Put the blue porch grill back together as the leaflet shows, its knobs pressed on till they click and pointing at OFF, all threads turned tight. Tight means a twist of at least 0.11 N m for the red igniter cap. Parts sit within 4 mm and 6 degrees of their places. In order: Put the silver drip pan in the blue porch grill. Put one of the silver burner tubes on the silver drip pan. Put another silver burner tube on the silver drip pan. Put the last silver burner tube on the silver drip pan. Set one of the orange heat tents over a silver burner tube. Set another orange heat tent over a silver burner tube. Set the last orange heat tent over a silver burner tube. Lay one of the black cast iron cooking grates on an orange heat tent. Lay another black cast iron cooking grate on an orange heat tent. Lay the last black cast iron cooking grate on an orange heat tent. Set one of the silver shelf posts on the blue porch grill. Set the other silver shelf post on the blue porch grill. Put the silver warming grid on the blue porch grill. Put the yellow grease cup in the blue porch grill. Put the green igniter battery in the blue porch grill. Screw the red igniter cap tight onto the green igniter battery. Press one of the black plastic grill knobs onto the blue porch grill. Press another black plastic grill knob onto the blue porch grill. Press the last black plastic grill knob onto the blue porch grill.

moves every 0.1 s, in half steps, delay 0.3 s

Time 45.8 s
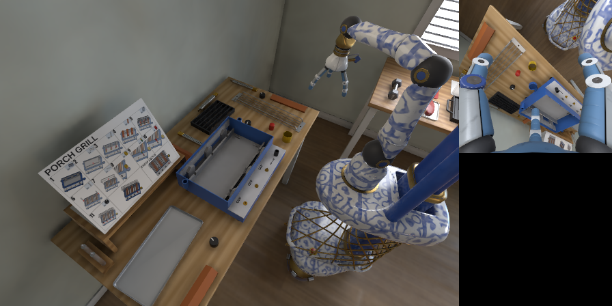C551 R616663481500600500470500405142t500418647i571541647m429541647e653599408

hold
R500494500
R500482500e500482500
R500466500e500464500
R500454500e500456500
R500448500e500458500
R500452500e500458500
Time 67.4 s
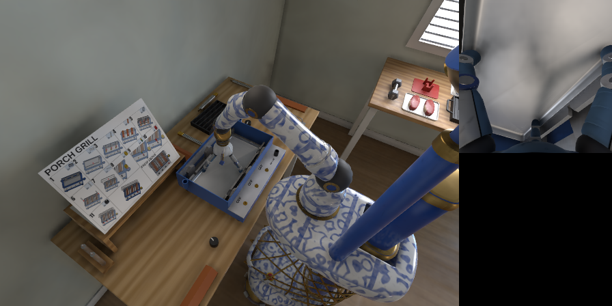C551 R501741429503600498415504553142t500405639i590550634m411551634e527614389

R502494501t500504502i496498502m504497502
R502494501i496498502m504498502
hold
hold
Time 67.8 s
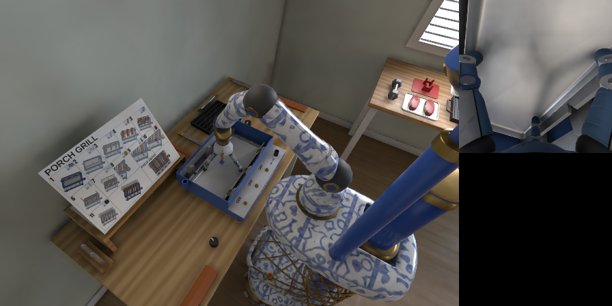C551 R502740429503600498415504553142t500407640i585549637m415549637e528613388

Rt500497499i500500501m500500501
Ri500501500
Rt500499500i497498502m503498502
Rt500499500i499500501m501499501
Rm501499501
Rt500502501i497499502m503498502
Rt500506504i493496505m507496505
Rt500509505i491494507m509495507
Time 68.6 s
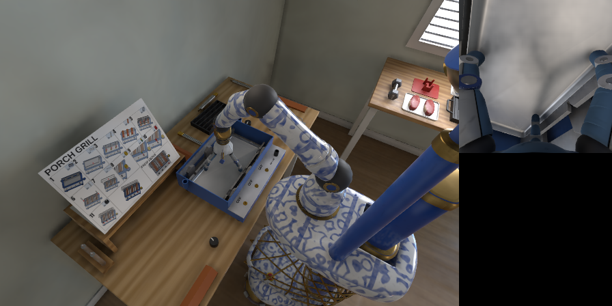C551 R502739429504600497415504553142t500408641i581547639m419547640e528613388

Rt500508504i491494506m509495506
Rt500504502i492495505
R501504498i492496504m508496504
Ri491495504m508495504
Ri490495505m509495504
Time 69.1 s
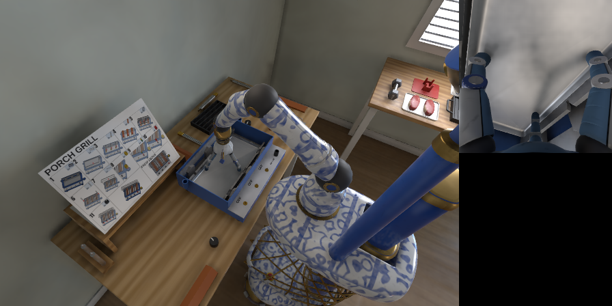C551 R502738429503600498415504553142t500418646i578544643m422545643e528612388

R501494498t500506500i489494503m511494503
R503472499t500511500i485492503m515492503
R502446501t500510500i487493501m513493501
R500420500t500508500i490494500m510494500
R498408499t500506500i491494500m509495500e529456467
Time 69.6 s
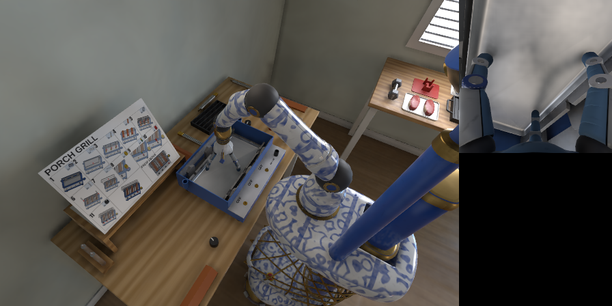C551 R502737428503600498415504553142t500422647i569540646m431540646e529610387

R500406500i490494500m510494500
R500414500t500505500i490494500m510494500
R500432500t500506500i490494500m509494500
R499456502t500508500i490494500m510494500
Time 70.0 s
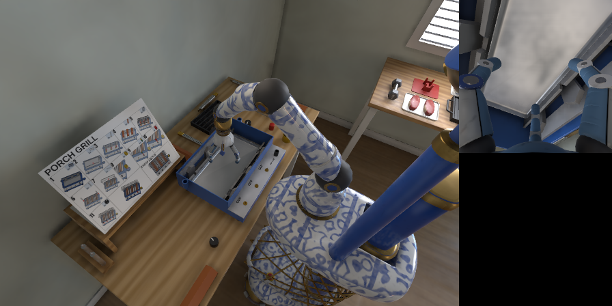C551 R502720428503600498415504553114t500433647i555532647m445532647e536601381

R499480502t500509500i490494500m510494500
R500496500t500509500i490494500m510494500
Rt500509500i489494500m510494500
Rt500509500i489494500m511494500
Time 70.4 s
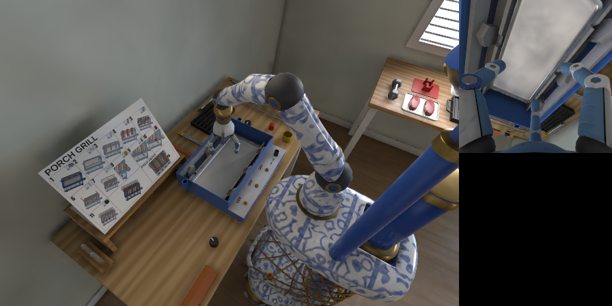C551 R502707429503600498415504553090t500441647i543525647m457525647e540597378

Rt500509500i495497500m509495500 B500499499
Rt500512500i495497500m505497500 B502494493
Rt500512500m503498500 B506485482
Ri499499500 B510473468
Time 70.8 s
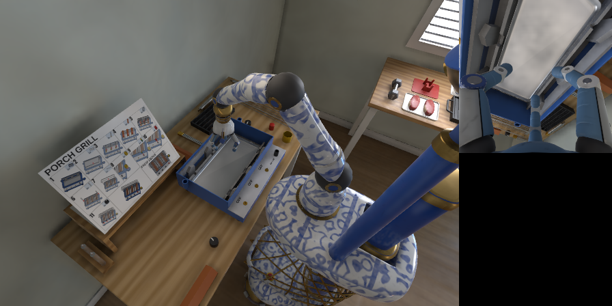C551 R502707429504600497415505553067t500451647i532519647m467519647e540597378

Rt500518494i477487490m522487490 B514462455
Rt500503500i499500500m501500500 B517452445
Rt500501500i503502501 B518446438
Rt500496502 B519441432
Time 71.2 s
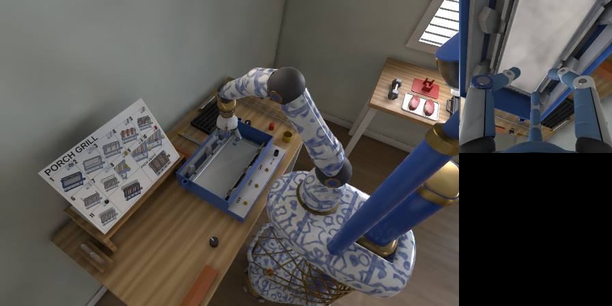C551 R509707444504600498419505559049t500465647i528516647m473515647e545597395

Rm495503501 B520439429
B520438429
B520440431
B519444436
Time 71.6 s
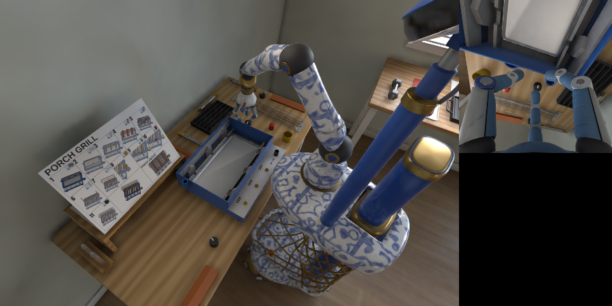C551 R536707485503600497432505573044t500469646i526515646m475515647e562597431

B516452444
B513460453
B511470465
B508481478
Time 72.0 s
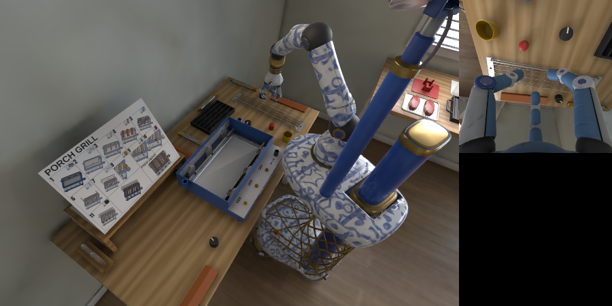C551 R571707521502600496448505585045t500469646i526515646m473515647e585597461

B504492490
B505498494
B511498490
B520495482
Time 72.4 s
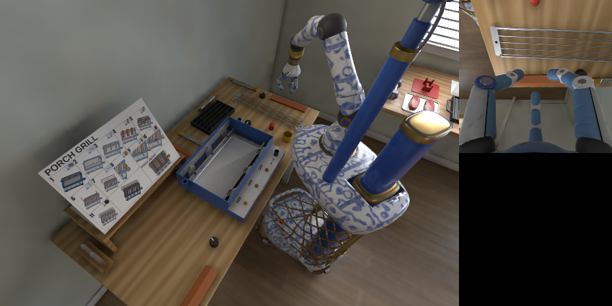C551 R590707535502600496456505590045t500469646i526515646m473515647e596597472

B529492474
B535490469
B538489465
B539489464
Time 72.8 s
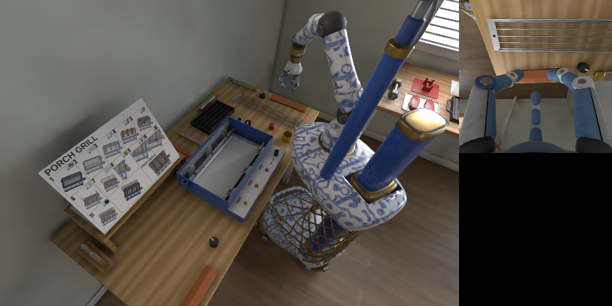C551 R593707542502600496460504591045t500469646i527515646m473515647e597597482

B538489464
B536490467
B532491471
B526493477
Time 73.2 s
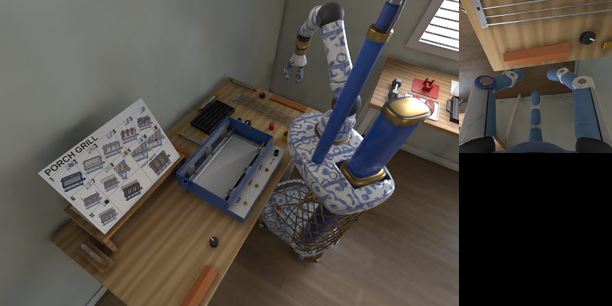C551 R603707560501600496468505595045t500469646i527515646m473515647e600597497

B517495484
B509498491
hold
hold
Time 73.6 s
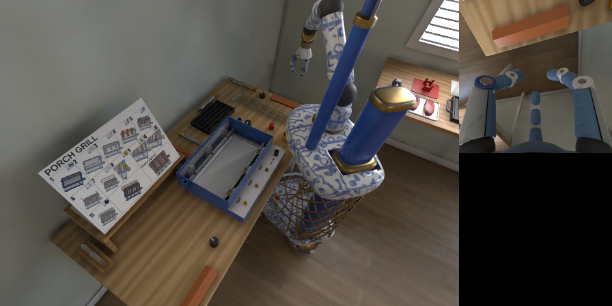C551 R614707579501600495477505597045t500469646i527515646m473515647e606597516

hold
hold
hold
R496500498500498500500
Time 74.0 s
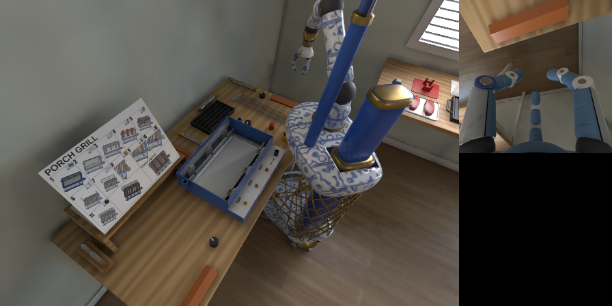C551 R615707580501600495478505598045t500469646i527515646m473515647e606597517

R482504497502484501500
R461508495501466503500
R435514490501446503500
R417518487503428503500
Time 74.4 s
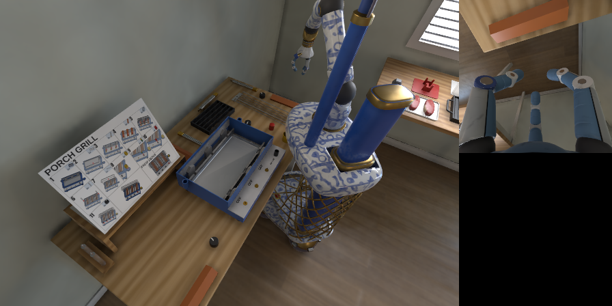C551 R614707579501600496474504596045t500469646i527515646m473515647e606597517

R402522485504416506500
R394522484504408506500
R390524484505406504500
R390524484505406504500
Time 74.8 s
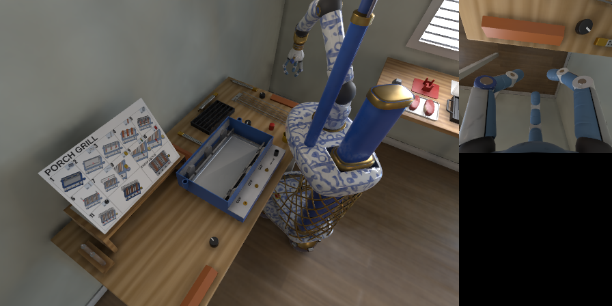C551 R599711577500600498436502577045t500469646i527515646m473515647e604597516

R390524484505406504500
R391524485507406505500e471520507
R398522484507412505500
R408520486506422502500
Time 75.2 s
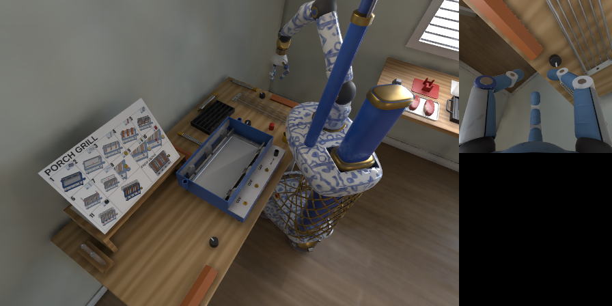C551 R572716573498600501400498508045t500469646i527515646m473515647e598600517

R427516489506438502500
R443512491506452502500
R455510494504460502500
R453510493504458502500
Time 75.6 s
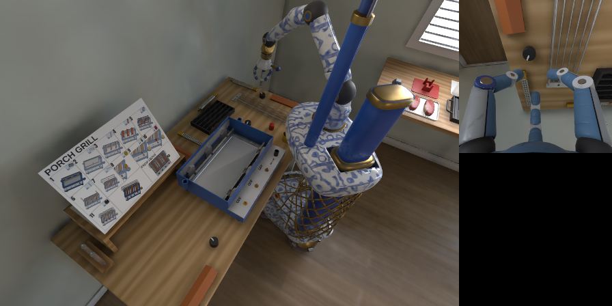C551 R552721570495600503413497451045t500469646i527515646m473515647e592605519

R435514490506444500500
R417518487508428501500
R400522485509416499500
R394524484511410500500
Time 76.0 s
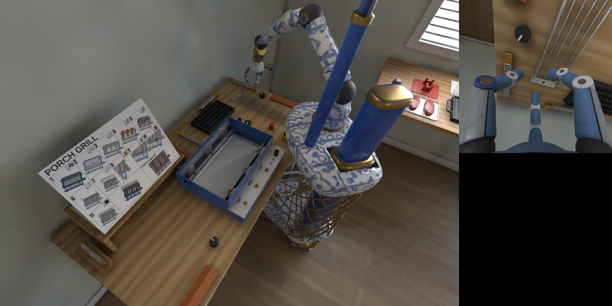C551 R541723568493600504436499424045t500469646i527515646m473515647e589609521

R390526483512408498500e450558505
R388526484513406499500e447564502
R388526484513406499500
R392524483513408499500
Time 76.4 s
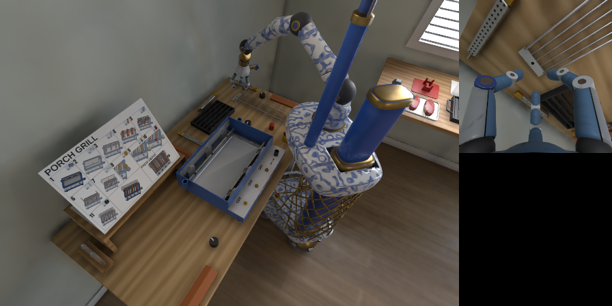C551 R521728565491599506487504401045t500469646i527515646m473515647e583617523

R398522484513412499500
R407520485513420499500
R428516490511440500500
R451512493506460500500
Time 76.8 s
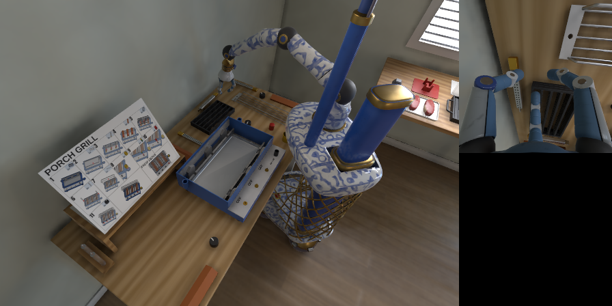C551 R495734561488599508560514421045t500469646i527515646m473515647e569638523

R473506497504478500500
R487502499504490502500
hold
R500500500
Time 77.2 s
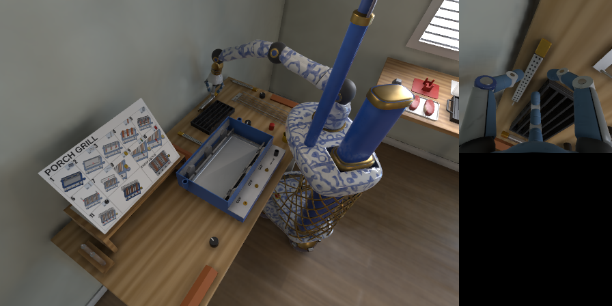C551 R483737560486599509583516446045t500469646i527515646m473515647e562651520

R499500502500500500500
R500500500
hold
hold
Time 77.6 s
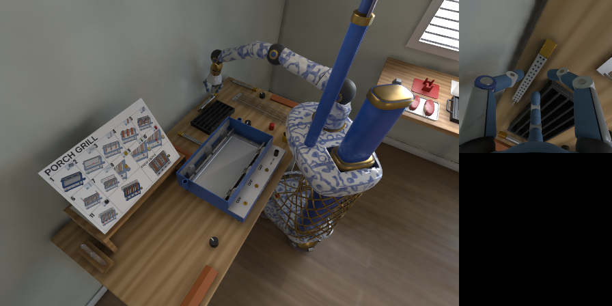C551 R483737560485598509584517448045t500469646i527515646m473515647e562651520

hold
R498514499
R494528498
R496536498
R500536500
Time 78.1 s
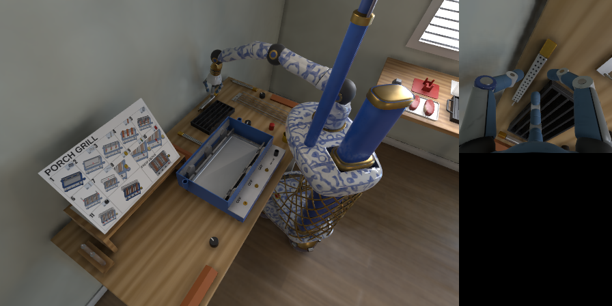C551 R483737559485598509584518448045t500469646i527515646m473515647e562652520

R500536500
R499534502
R500520500
hold
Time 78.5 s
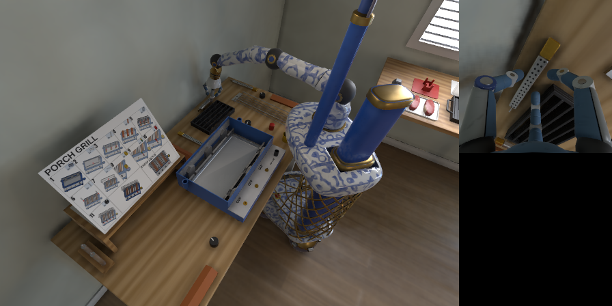C551 R482745559485599509584517448045t500469646i527515646m473515647e561658519

hold
hold
Rt500505500i496498500m504498500
hold
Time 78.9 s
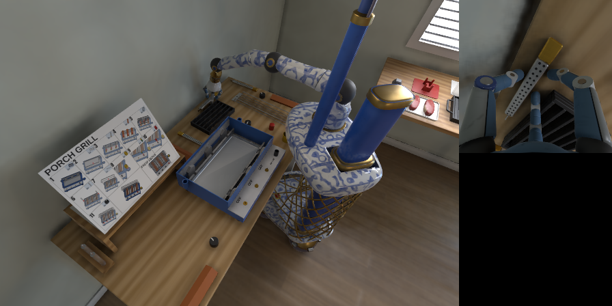C551 R482748559485598509584517448045t500469646i527515646m474515646e560660519

Rt500505500i496498500
R500500500t500499500i496498500m504498500
R500500500t500499500i496498500m504498500
Ri496497500
Ri496497500m504498500
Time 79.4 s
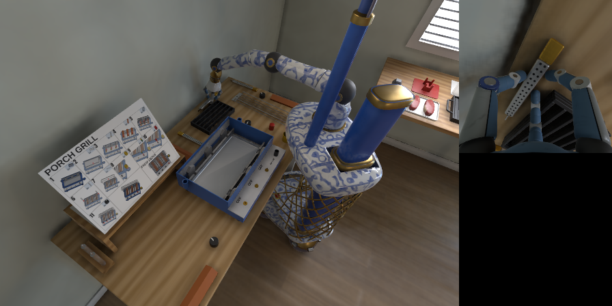C551 R482748559485598509584517448036t500474647i522513647m478513646e560660519

Ri496497500m504498500
Ri496497500m504498500
Ri495497500m504498500
Ri495497500m504497500
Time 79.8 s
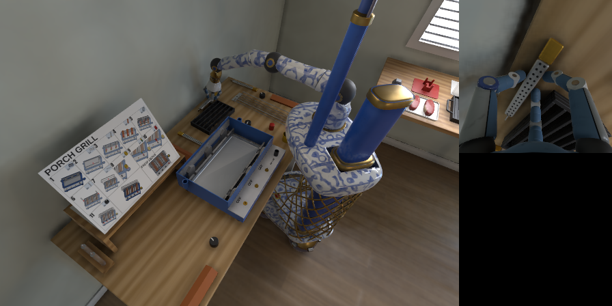C551 R482748559485598509584517448031t500473647i519511647m482511646e560660519

Ri495497500m504497500
Ri500500499m504497500
Rm504497500
Rm505497500
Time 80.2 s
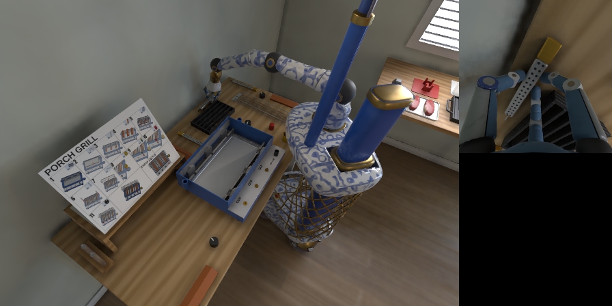C551 R482748559485598509584517448024t500472647i513508647m486508647e560660519

Rm505496499
Rm506496499
Rm506496499
Rm505496499
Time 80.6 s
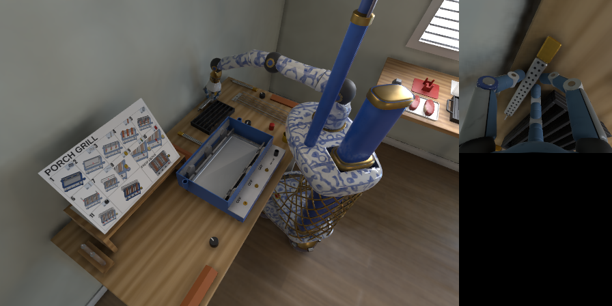C551 R482748559485598509584517448023t500471647i514508646m489507648e560660519

Rt500511496i489494495m512492492
Rt500521491i478487485m522485481
Rt500529486i471483477m528481472
Ri476485480m526481474
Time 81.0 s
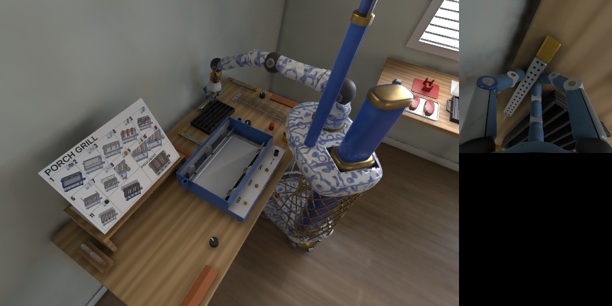C551 R482748559485598509584517448018t500471647i513508645m495506647e560660519

hold
hold
R500466500
R500434494500502500500
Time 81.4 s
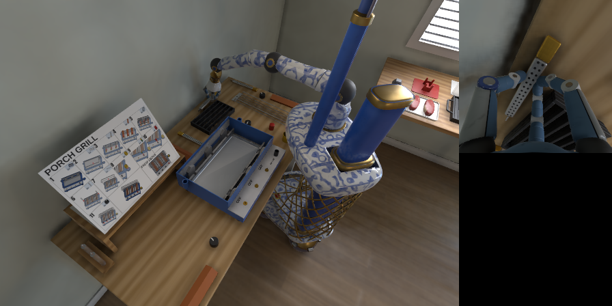C551 R482748559485598509584517448012t500474646i508506643m498506645e560660519

R507418462498512499500
R516422424498524499500
R521432396496534498500
R525444383497538497500
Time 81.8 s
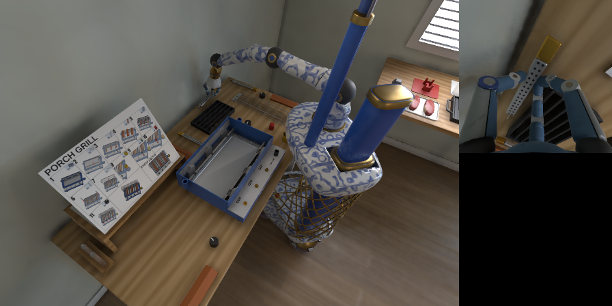C551 R482737556486599510582517445012t500474646i508506643m498506645e562648519

R523452377497538497500
R523454377496540498500
R523454377496540498500e504432424
R523452377497540497500
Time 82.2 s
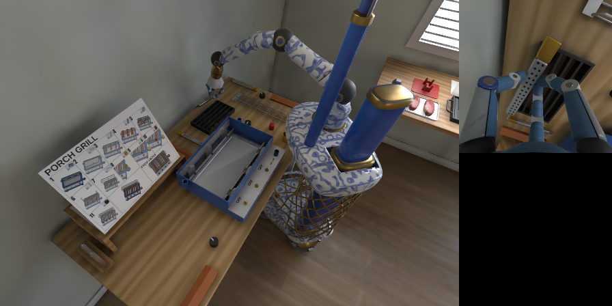C551 R487725532489599512565516425012t500474646i508506643m498506645e564625508

R521452377497540497500
R521454377497540497500
R521454377499540497500
R522454375499538497500
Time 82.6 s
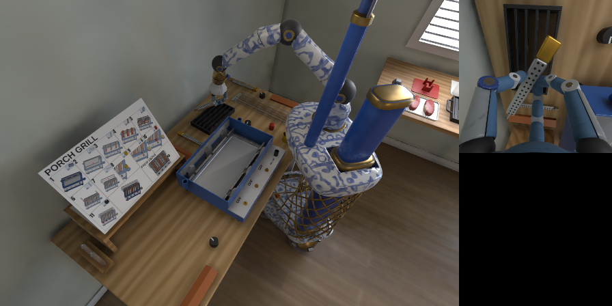C551 R492715506494599512540514409012t500474646i508506643m498506645e566611492

R522458373500540500500
R522466373500540500500
R522476373501540498500
R521486370501542498500e501498429
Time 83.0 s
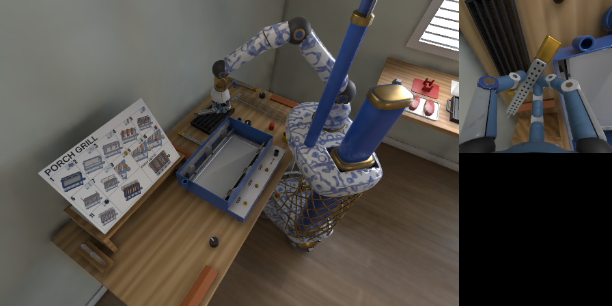C551 R498706480498599513512513402012t500474646i508506643m498506645e569603477

R522496368501542498500e498504428
R524504369503542499500
R523510371504542500500
R524516376502540501500
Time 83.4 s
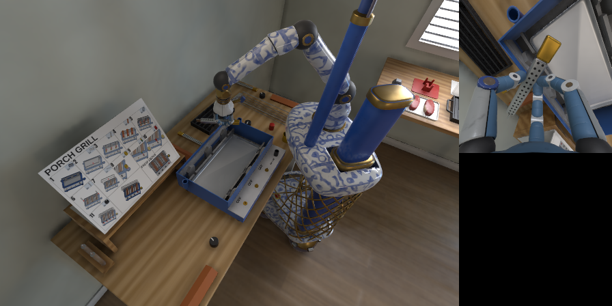C551 R503702452504599514481514403012t500474646i508506643m498506645e570602462

R521526387502536501500
R518538406502530501500
R510550444500518500500
R504554480
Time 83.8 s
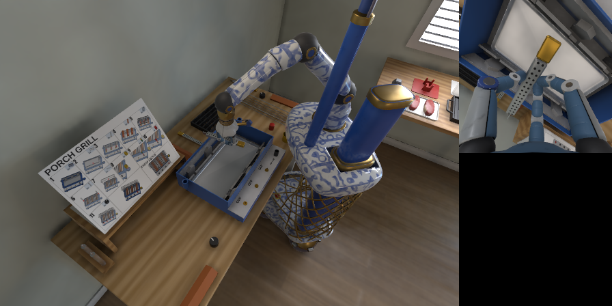C551 R508706425508599515454517413012t500474646i508506643m498506645e568607448

R500538500
R499518502500500500500
R502506501
hold
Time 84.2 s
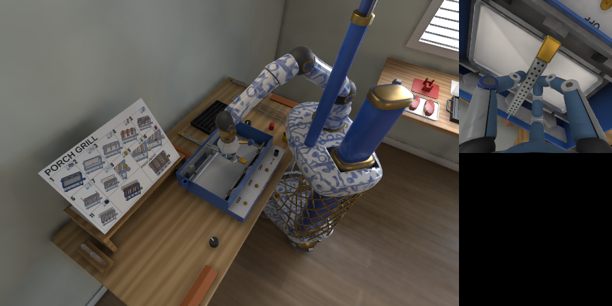C551 R510716418510598514447517417012t500474646i508506643m498506645e565613443

hold
hold
hold
R507500503497502507500
R515506506492502514500
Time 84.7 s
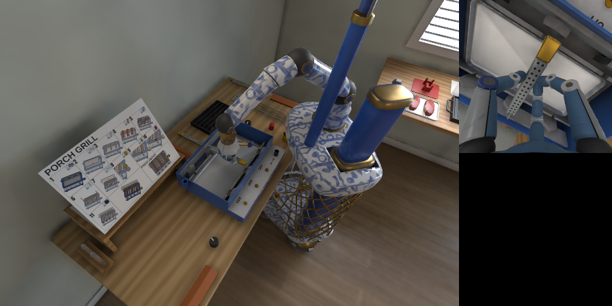C551 R510717418510598515447518417012t500474646i508506643m498506645e564614443

R515514506493502512500
R510524502495502507500
R503530499
R502532501499500502500
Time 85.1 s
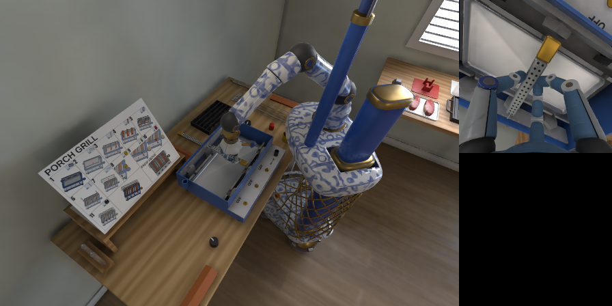C551 R512719419503599511445511417012t500474646i508506643m498506645e567609444

R500534500
R500534500
R500534500
R502532501
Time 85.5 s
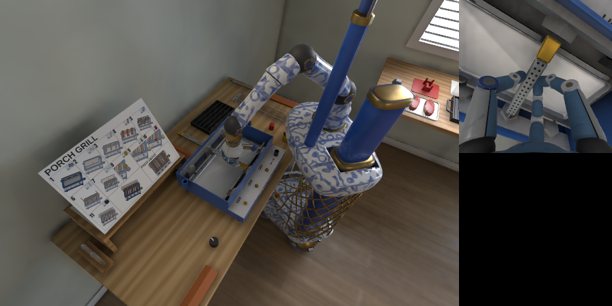C551 R512727418502600510444509417012t500474646i508506643m498506645e565612444

R500518500
hold
R500502500
hold
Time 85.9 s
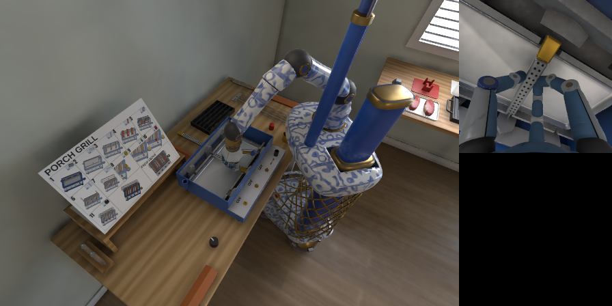C551 R512733418502600509444509417012t500474646i508506643m498506645e563615443

hold
Rt500514495i487492492m514489489
Rt500499500i499500500m501500500
Ri501500500m499500500
Rt500499500i501501500m499501500
Rt500499499i501501499m499501499
Rt500498499i502501499m498501499
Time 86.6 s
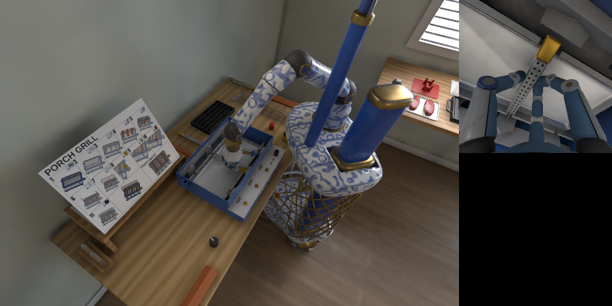C551 R512733418502600509444509417015t500472646i509507644m497507646e563615443

Rt500491500i512506501m488505500
Rt500490501i514507503m480507501
Rt500494501i513506503m480507502
R500500500t500500501
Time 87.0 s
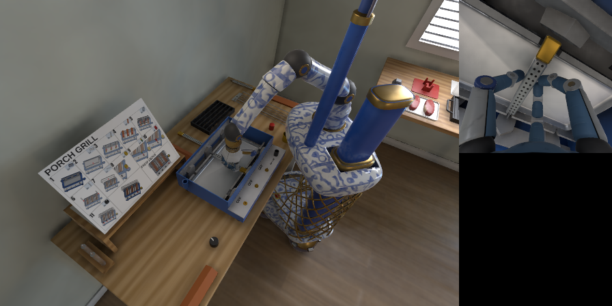C551 R512733418502600510444509417020t500470645i511508643m495508645e563616443

Rt500503501i504502501
Rt500504500
Rt500504500
Rt500504500
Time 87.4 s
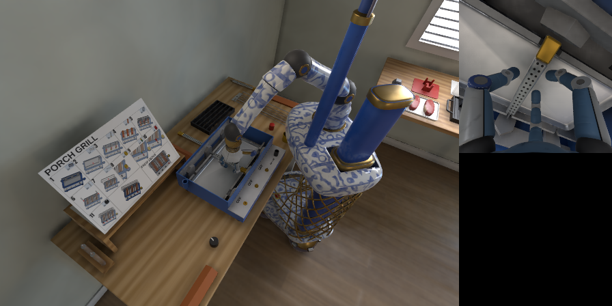C551 R512733418502600510444509417048t500463647i525514646m475515647e563616443

Rt500503500
R502482501e510490498
R502452501e521474502
R505430519500510500500
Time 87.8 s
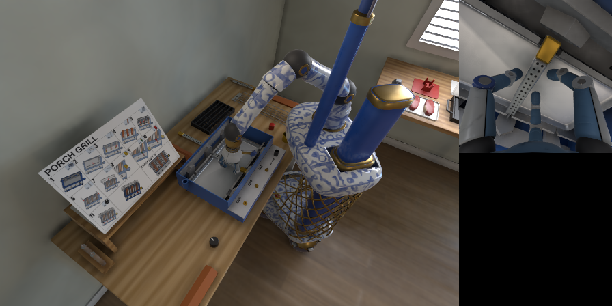C551 R512733418502600510444509417046t500468647i526515647m474516647e563616443

R507422555499526502500
R513432590498542504500
R519452612498554504500
R518468622500562504500
